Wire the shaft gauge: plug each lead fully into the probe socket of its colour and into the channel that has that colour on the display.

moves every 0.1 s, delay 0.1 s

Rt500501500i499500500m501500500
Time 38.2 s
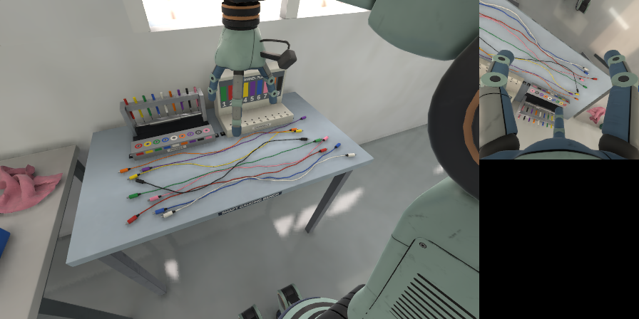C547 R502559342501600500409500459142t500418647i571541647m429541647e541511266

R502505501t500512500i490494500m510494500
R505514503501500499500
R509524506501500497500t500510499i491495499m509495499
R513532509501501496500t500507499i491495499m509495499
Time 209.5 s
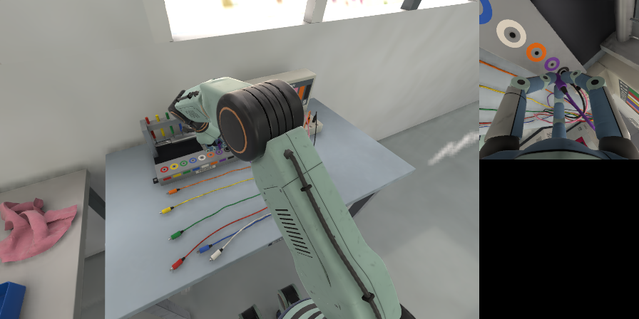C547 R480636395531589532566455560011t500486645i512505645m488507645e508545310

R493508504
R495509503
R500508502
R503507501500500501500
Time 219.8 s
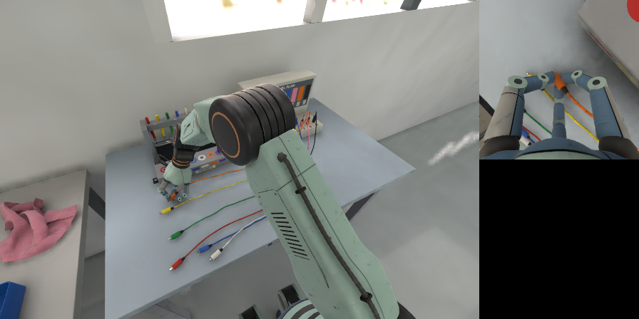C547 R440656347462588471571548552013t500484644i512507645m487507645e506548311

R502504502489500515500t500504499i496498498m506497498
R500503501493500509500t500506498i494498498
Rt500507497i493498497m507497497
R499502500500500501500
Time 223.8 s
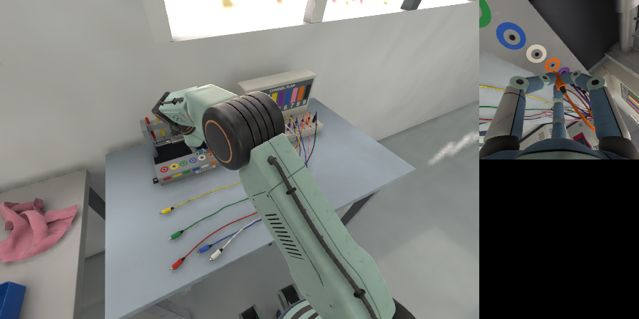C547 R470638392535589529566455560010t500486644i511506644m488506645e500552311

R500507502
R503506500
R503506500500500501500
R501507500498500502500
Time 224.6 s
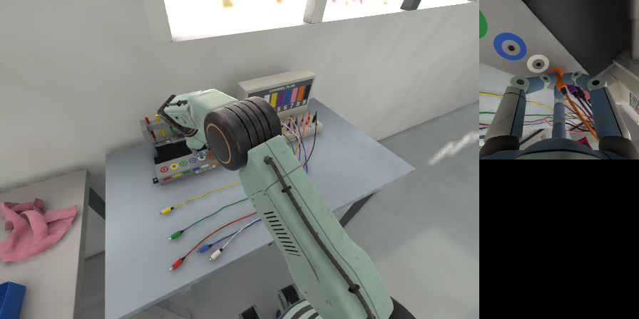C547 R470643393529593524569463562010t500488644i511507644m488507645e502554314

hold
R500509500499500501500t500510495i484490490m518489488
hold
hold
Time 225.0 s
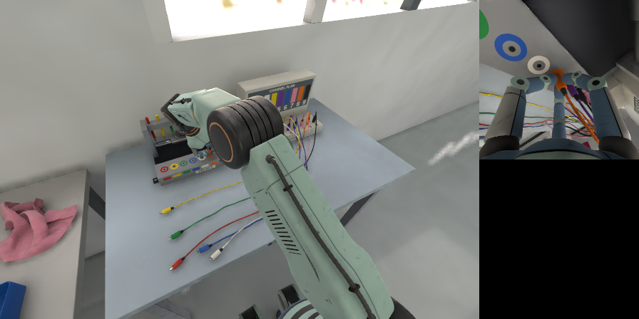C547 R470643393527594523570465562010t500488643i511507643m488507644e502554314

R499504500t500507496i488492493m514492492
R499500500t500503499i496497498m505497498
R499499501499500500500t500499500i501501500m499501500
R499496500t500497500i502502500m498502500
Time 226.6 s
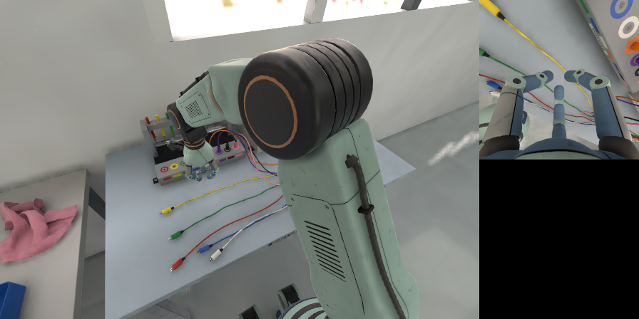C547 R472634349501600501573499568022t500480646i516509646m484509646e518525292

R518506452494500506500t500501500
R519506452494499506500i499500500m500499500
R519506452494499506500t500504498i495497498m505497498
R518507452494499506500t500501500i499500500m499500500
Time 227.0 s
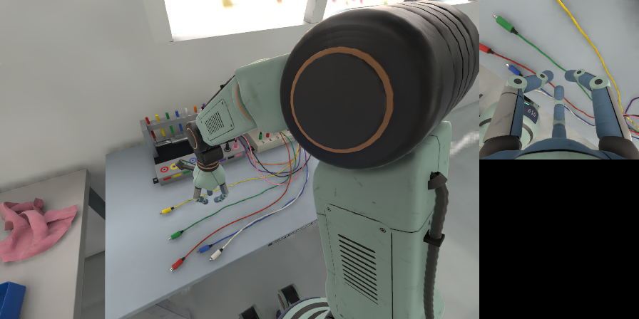C547 R480637328492599493572511568020t500482646i516509646m484509646e527518282

R517508453494500506500t500503499i496498498m503498499
R516510454494500505500t500504499i495497498m504498498
R514512459495499505500t500499501i502501501m499501501
R510514467496499505500i503502502
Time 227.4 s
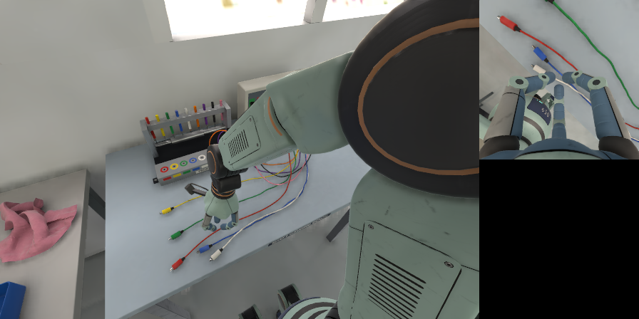C547 R487641308484598485570522568013t500485645i512507645m487507645e533514274

R506512478497500503500
R503509487497500501500
R501504494
hold
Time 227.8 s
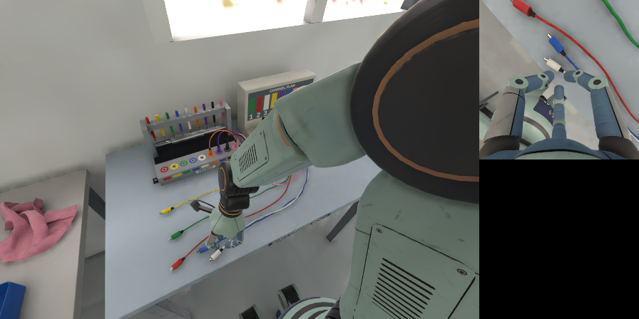C547 R488645301481596482569527567020t500482647i515509647m484509646e533514274

R500500500500500501500
hold
hold
R494508496501501499500
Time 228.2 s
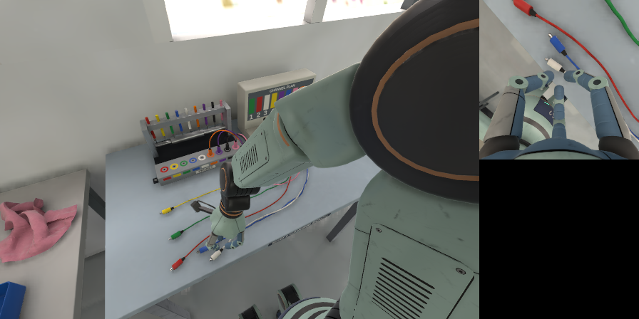C547 R488645301480596482569527567020t500482647i515509647m484509646e534514274

R490516493501501497500
R490519493502501497500
R493517495502501498500
R497514497502500498500
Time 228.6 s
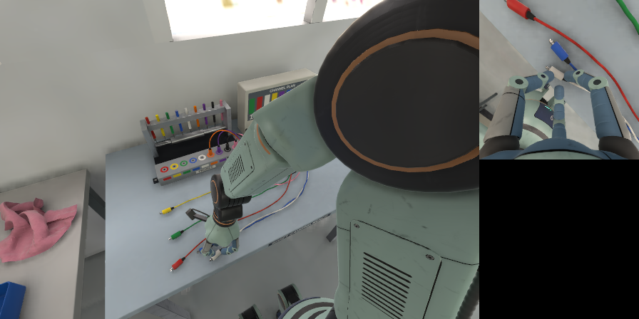C547 R485652298483597484571523566020t500482647i515509647m484509646e528516278

R499511498
R498506497500500500500
R497505496499500501500
R497506496498500502500
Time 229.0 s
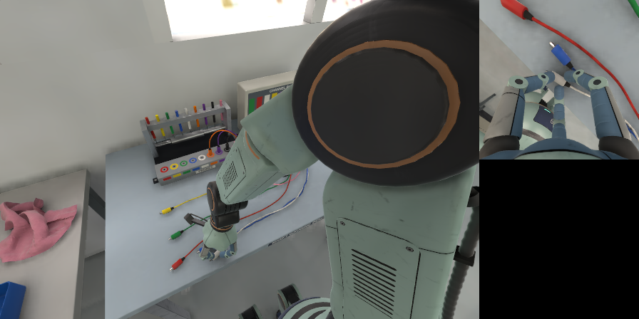C547 R483654297483597485571523567018t500485645i515509647m484509646e526517279

R497506496495500504500i499499500
R499507497491500508500t500499501i495497498m505497498
R500507499489500512500t500502500i491495496m509495496
R502506501488500513500t500501500i494496497m507496497
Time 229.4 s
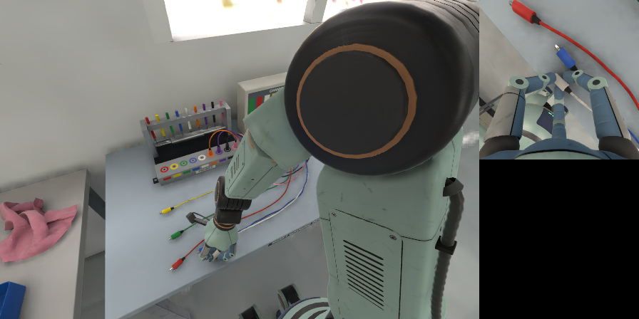C547 R483655296472592474568538563014t500486644i512507646m485508646e525519284

R502506502487500514500i496498498m505498498
R501506502487500514500
R501505502488500513500t500503500i495498498m506498498
R500504501493500509500t500504499i494498497m507498498
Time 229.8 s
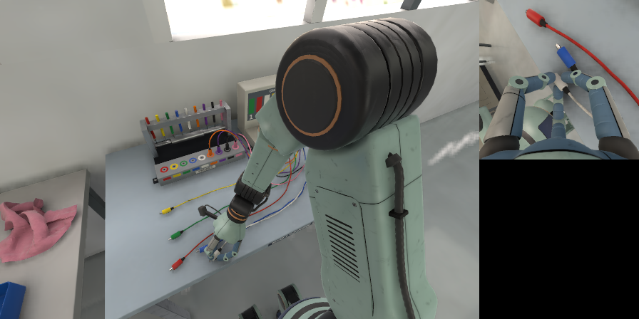C547 R483656297455578457558562553013t500485645i512505645m486506645e525525296

Rt500505498i492498497m508498497
R498502499t500507497i491498496m510498496
hold
hold
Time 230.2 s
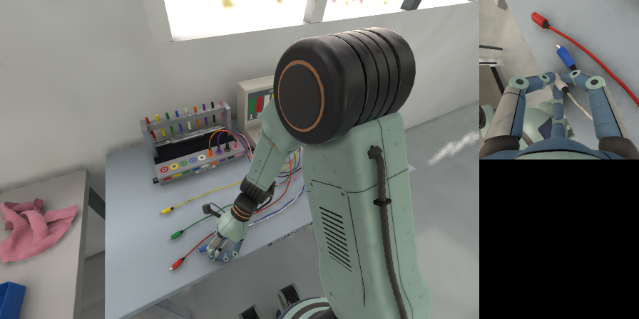C547 R483656297453576456556565552012t500485645i512504645m486505644e525526298

R499492501502500499500
R498482504504500496500t500510496i487495493m513495494
R497473510506500494500t500510495i486494492m515493492
R495469517508500492500t500508496i487495493m513493493
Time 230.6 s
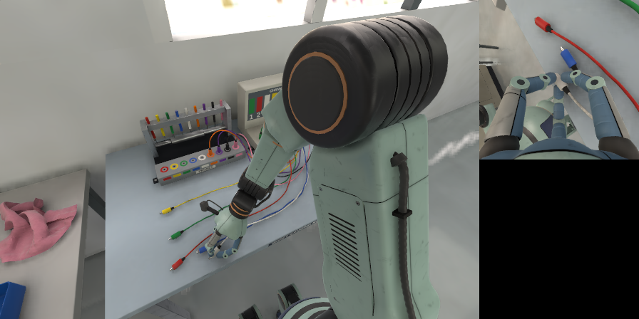C547 R483649299457581460559559555011t500487645i512505645m487507645e528521289

R493473526510500489500
R491479534512500488500
R490486539512501488500
R490489541512501487500
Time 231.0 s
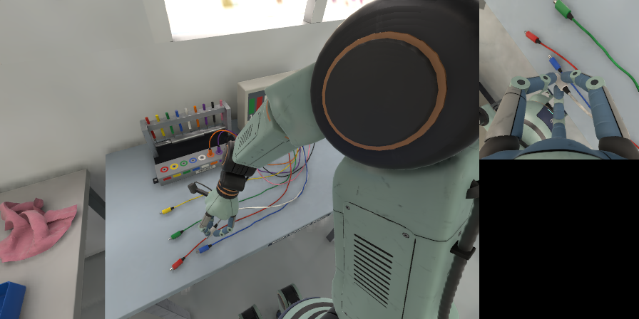C547 R480640313472592475568538563011t500487645i512505645m487507645e530517282

R490491541512501487500t500509495i486494492m514493492
R490492542512501487500t500510495i484493491m516491491
R490494542512500488500t500512494i482492489m518490489
R490494542513500488500t500512493i481491488m519490488
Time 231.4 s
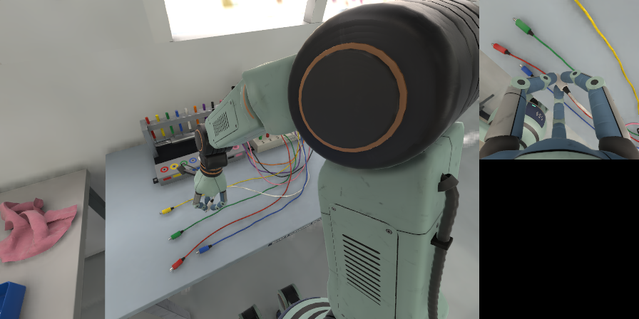C547 R476637332490599492573513567010t500488645i512505645m487507645e525520285

R490494541513501487500
R490494542513501487500
R490494542513500487500
R490495542512500487500t500511494
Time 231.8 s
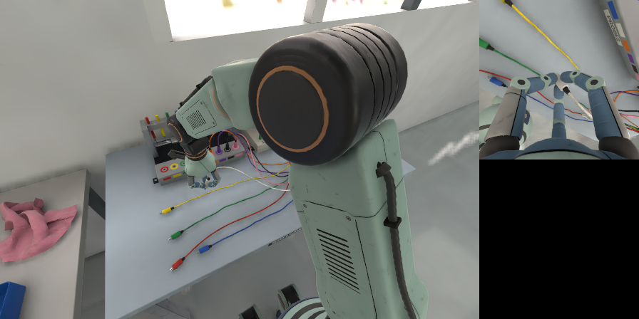C547 R472634351509599510573486567010t500488644i512504645m487507645e517525291

R490496542512500487500
R489498542512500487500
R488500543513500488500
R488504543512500488500
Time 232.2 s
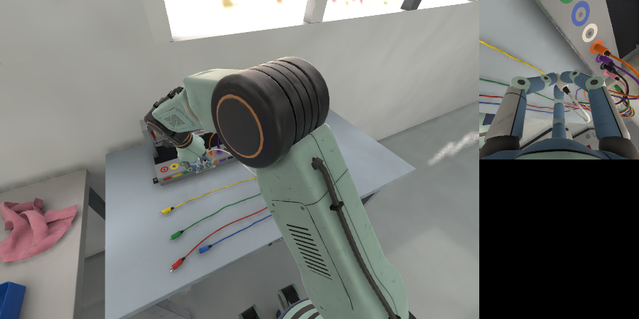C547 R468632370527592527569461562010t500488644i512504645m487507645e506536298

R488508539510500489500
R489511532508499491500
R492510523506499494500
R495507513504500496500
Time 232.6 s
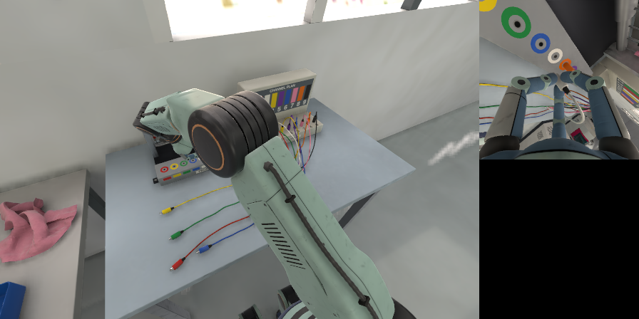C547 R463635385539584538562446556010t500488644i512504645m487507645e497549305

Rt500509496i483494491m516491491
R500501502t500506497i486496493m513493493
R500501500
R500501500
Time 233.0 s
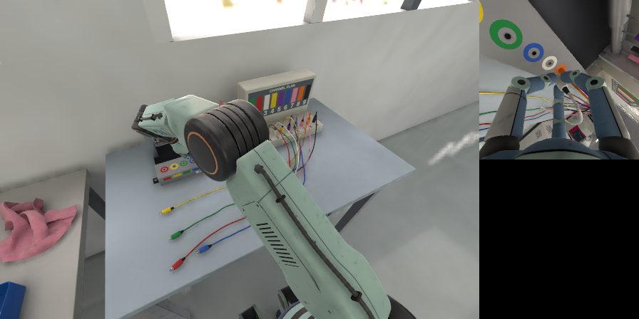C547 R463636387540583539562444555011t500488645i512505645m487507645e495552306

hold
hold
R496506502501499499500
R493511504502499499500
R496512503
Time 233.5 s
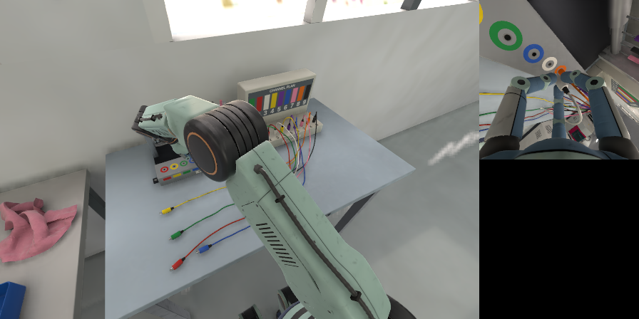C547 R462638387541582540561443555011t500487645i512505645m487507645e494554307

R501508501
R503506500
R503506501499500501500
R502508501496500505500
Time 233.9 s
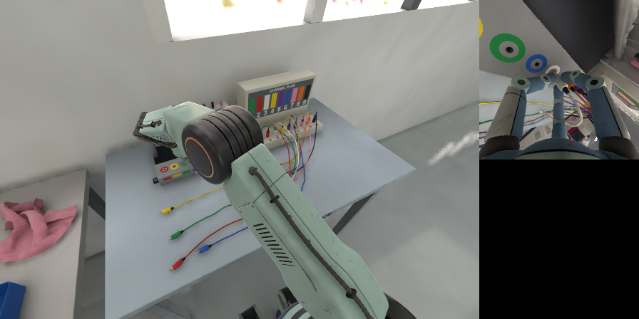C547 R462641388541582541561442555010t500488644i512505645m487507645e494555307

R501511501491500509500t500508496i485494491m516491490
R502513502488500512500t500508496i482492489m518489489
R502513502487500513500t500509496i481490488m521488487
R501512501490500509500m520488488
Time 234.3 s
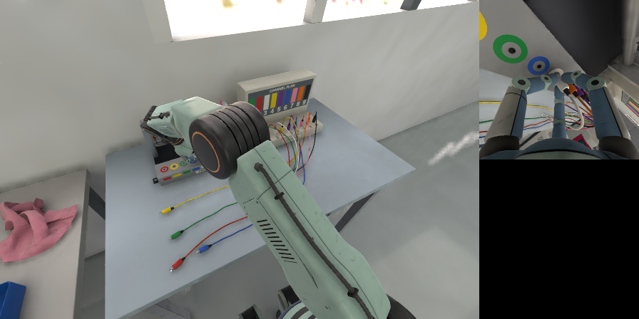C547 R461643389529591531567458561009t500489643i511506644m487508645e498553310

R501511501494500505500t500510495i482491489m519489489
Rm518489489
hold
hold
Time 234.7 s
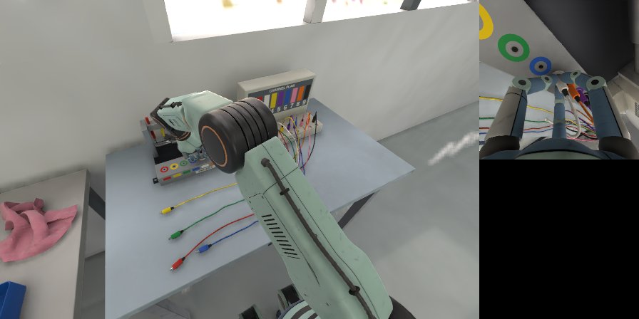C547 R461644389522594525570467563009t500490643i511505644m488508644e499553312

R501505501t500505497i490495495m510494495
R501500501t500500501i499500500m500500501
R500499501t500498500i501501500m498501500
R500497500t500497500i503502500m497502500
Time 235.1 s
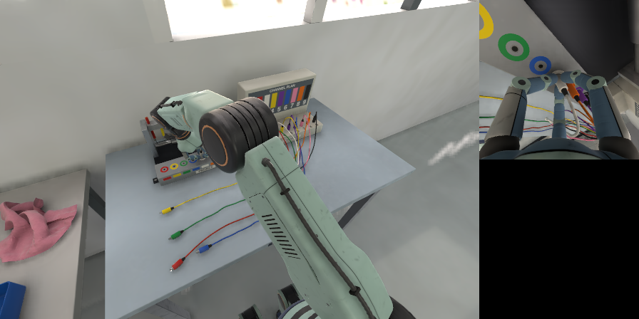C547 R462643388522594524570467564012t500488645i513505644m486509645e500553311

R497489497499500501500
R493480493498500502500
R485477484496500505500
R481478474493501508500t500498500i501501500m501500500
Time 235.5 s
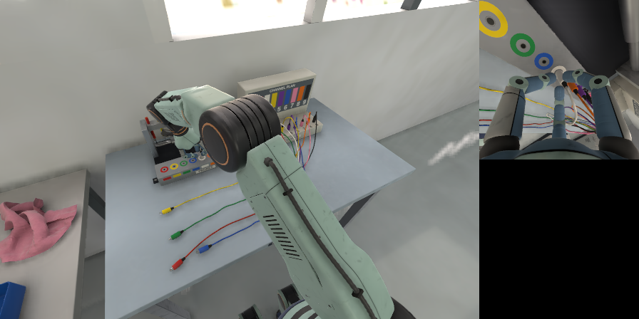C547 R458636385519596521571472564017t500486644i515506644m484510645e500550309

R489485461491502509500t500495501i502503501m499500501
R502493452491504509500t500495502i502503502
R513499449492505509500t500496502m498500501
R518503448493505508500t500497501i502502501
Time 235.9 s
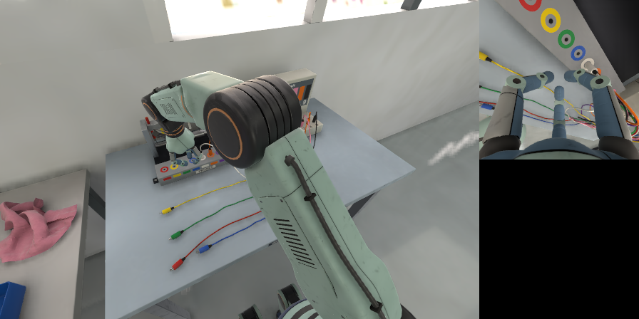C547 R457633365506599509577489563023t500481646i517509646m483510646e507537300

R520505449493505507500t500502500i496499499m503498499
R520506449493505506500t500499501i501501501m499501501
R521506450494505506500t500502499i497498499m503499499
R521506450494505507500t500499501i501501501m498501501
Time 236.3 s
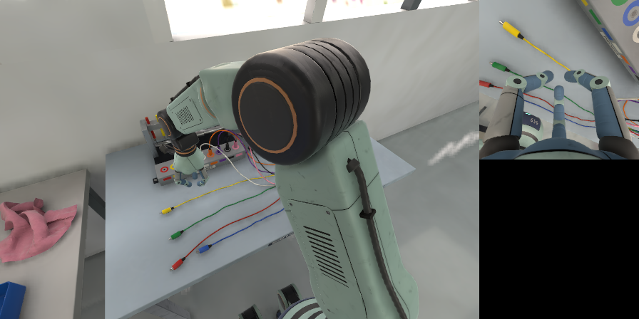C547 R465635343497600500582503557022t500481646i516510646m484510646e517524289

R521506450494505507500t500503499i496498499m503498499
R521507450494505506500t500499501i501501501m498501501
R520508451494505506500t500503499i496498499m503498499
R518510452494505507500t500499501i501500501m499501501
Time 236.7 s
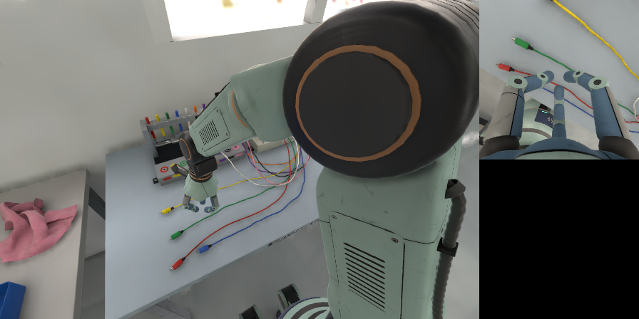C547 R474638321486599493585515550020t500482646i515509646m484509646e527517279

R515513458495504507500t500503499i497498499m503498499
R512515466496503505500t500499501i502501501m499500501
R507513476497502503500
R503509486498501502500m499501501
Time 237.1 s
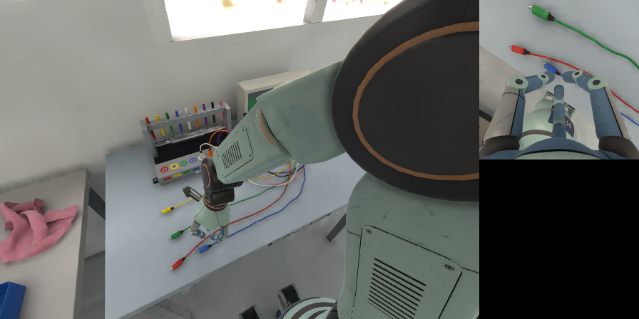C547 R479644305478597489586525545019t500482647i515509646m485508646e531514275

R502505494
R501502498499500501500
hold
hold
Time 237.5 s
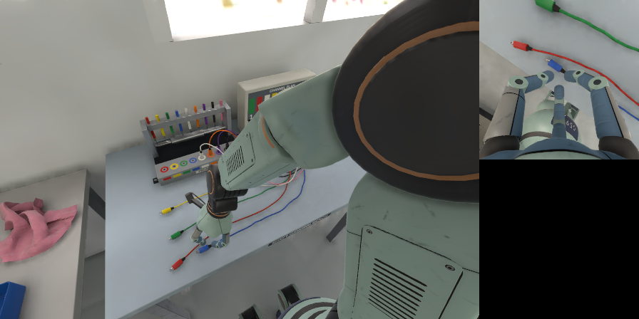C547 R479645303476596488586527544020t500482647i516509647m484509647e531514275

hold
R495507498500500499500
R490515496501500497500
R490519496502500497500
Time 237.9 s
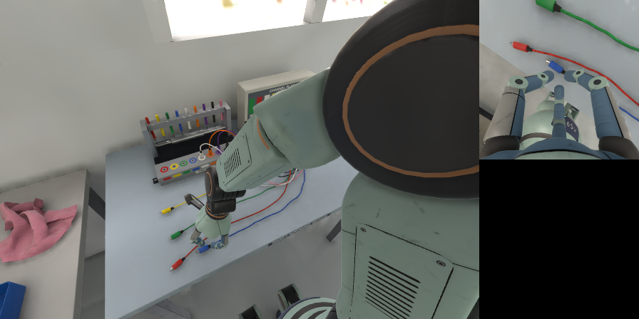C547 R477648303478597488586525544020t500482647i516509647m484509647e528516277

R493517497502500497500
R497514498
R498511499
R497506498
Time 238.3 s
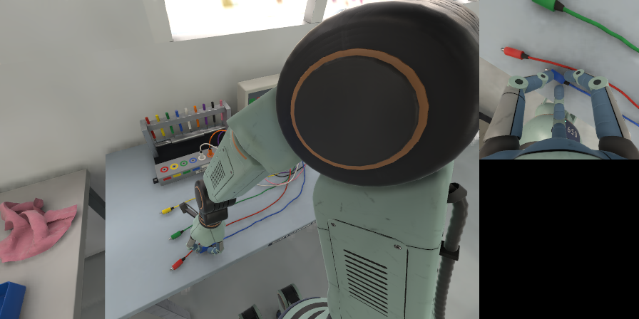C547 R475654302480598490587522545020t500482646i516509647m484509647e523518280

R496505497
R496505497498500502500t500498501
R496505497496500506500i499499500m501499500
R499506498494500510500t500500501i495497498m505497498
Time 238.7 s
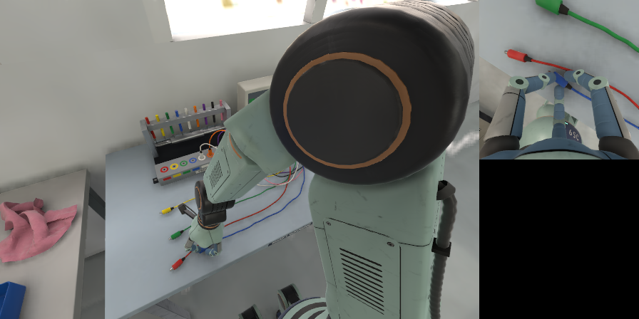C547 R473655301476596487586527544018t500485645i515509647m484509647e522519281

R501506499492500514500t500503499i492495496m507496496
R502506501492500516500
R502505503492500517500
R503504502491500517500t500504499m505497498
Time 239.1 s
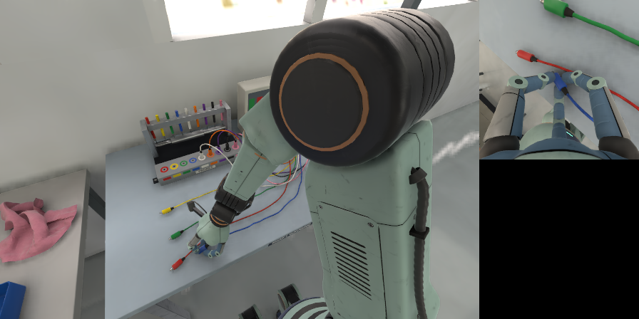C547 R473655300455586476577551539013t500484645i512506645m487507645e523522289

R502504502492500516500t500505498i494497497m507497497
R501503502495500511500t500507498i493497497m507497497
Rt500507497i492497496m508497496
hold
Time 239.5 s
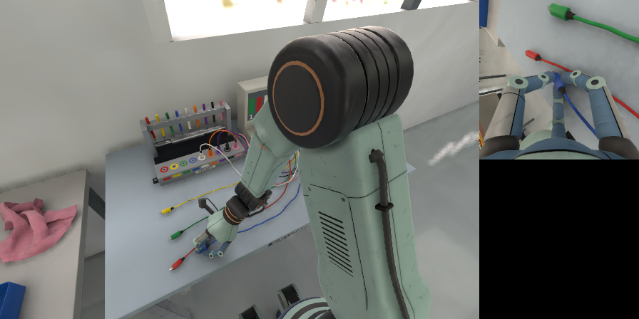C547 R474656301442576470567565535012t500484646i511505644m487505644e524526296

hold
hold
R498491502501500498500t500509496i490496495m511496495
R498481505502499496500t500512494i487494493m514494493
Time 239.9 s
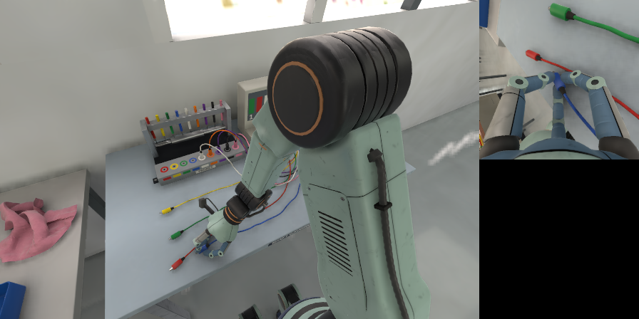C547 R473654301443577470568564535012t500484645i511505644m488506644e524525294

R497472511504497493500t500512494i486493492m514493492
R495468518505497489500t500512494i485492491m515492491
R492472528507497486500t500513494i484492491m516492491
R490480536508496485500t500513493i483491490m517491490
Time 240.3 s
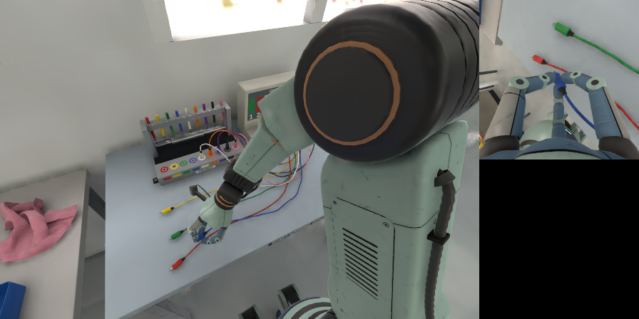C547 R472643309457586474575550543011t500485645i511506644m488506644e528518284

R489485541508496485500t500514493i483491489m518491489
R490489542508496485500
R490491541508496485500
R490492542509496485500
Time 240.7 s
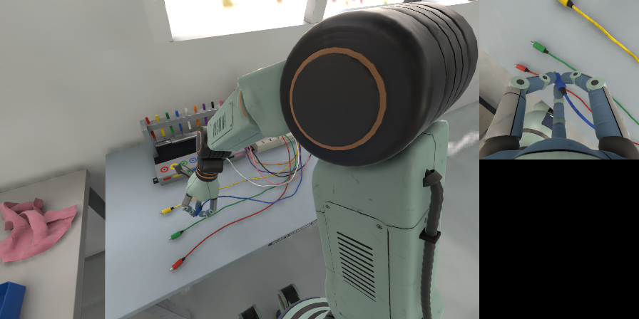C547 R468637327479596483581527552010t500486645i511506644m488506644e523521287

R490493542509496485500
R489493542509496485500
R489493543510496485500
R489494543510496485500
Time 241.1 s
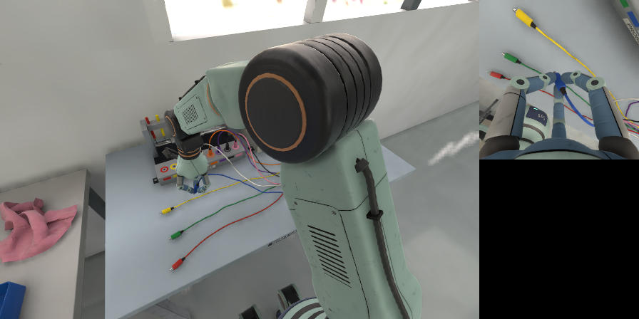C547 R464634346502600495581501559010t500486645i511506644m488506644e514528294

R489495543510496485500
R489496544511496485500
R488499545511496486500
R487502544510496487500
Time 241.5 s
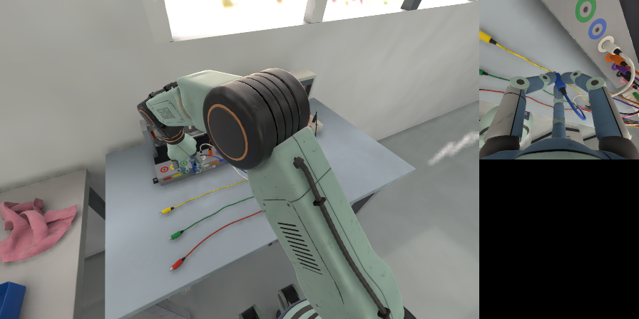C547 R460632367524597511574475562010t500486645i511506644m488506644e502541302

R486507539509497489500
R487511533507498491500
R491510523505498494500
R495507514503498496500
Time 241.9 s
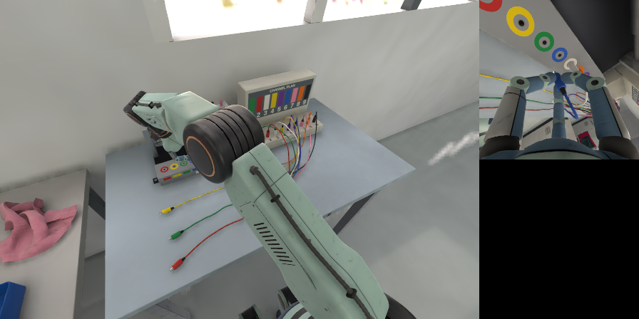C547 R455635381536591521568459561010t500486645i511506644m488506644e493558308

R498503506
R499501502501500500500
hold
hold
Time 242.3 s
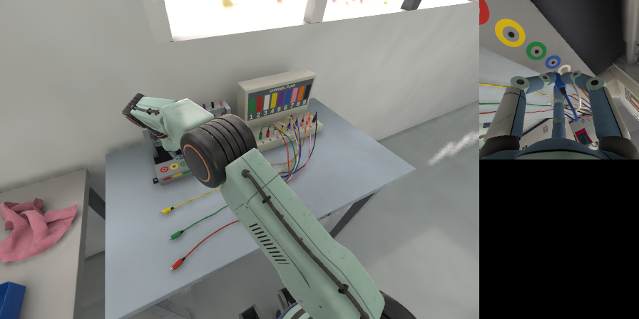C547 R454636383537590523567457560010t500486645i511506644m488506644e491560309

hold
R497506503500499501500
R494511505500499502500
R496511504500500502500
R501509501
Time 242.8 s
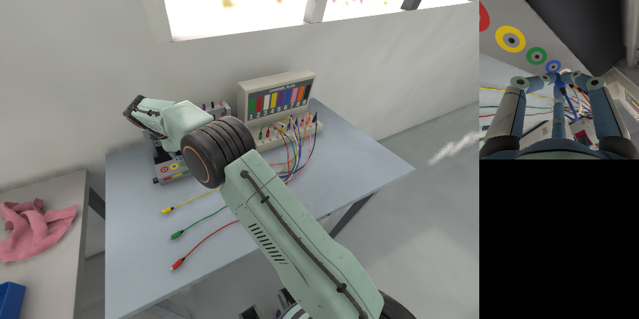C547 R453639384535591523567458561010t500486645i511506644m488506644e491563310

R503507500
R502506500499499501500
R501507501496499505500
R501510501493500509500
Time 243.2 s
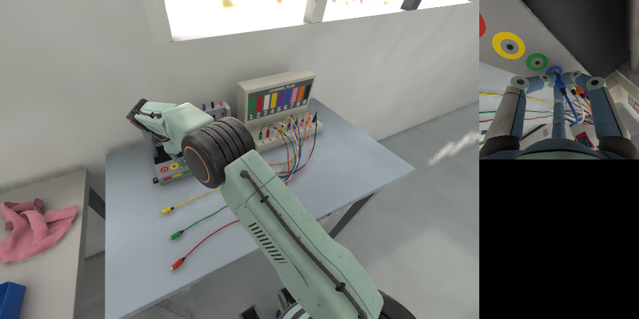C547 R453641385533592523568460562010t500486645i511506644m488506644e492562311

R502512501490500511500
R501514502488500512500
R500512502491500509500
R500511501495500505500
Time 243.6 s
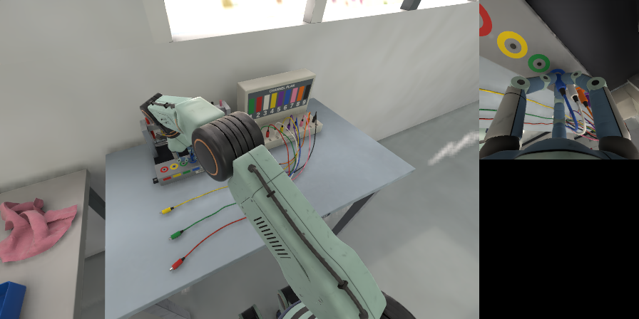C547 R453644385518598510573480565009t500487645i510506643m489506644e496562315

hold
R500510500498500501500
hold
hold
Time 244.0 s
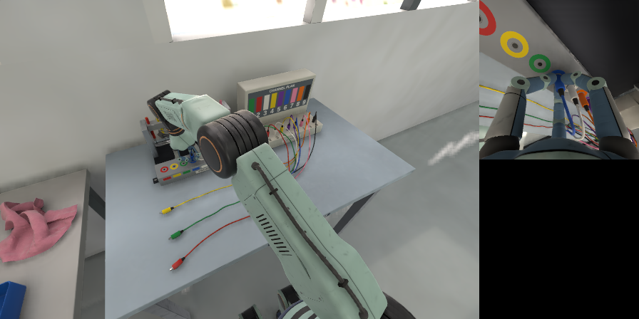C547 R453644385515599507574484566009t500487645i510506643m489506643e497562315

R499505500t500509495i488493494m513493493
R499501500t500503498i496497498m505497498
R499499500t500499500i501500500m499500500
R498497499t500497500i502502500m498502500
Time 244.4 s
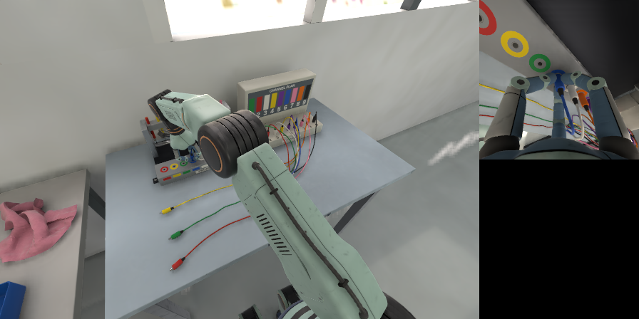C547 R453643385515599507574484566011t500486645i511506643m488506644e497562315

R496490497i502502500
R492482494499500501500
R485477486496500505500m500500499
R481477477493500508500i499499499m502499499
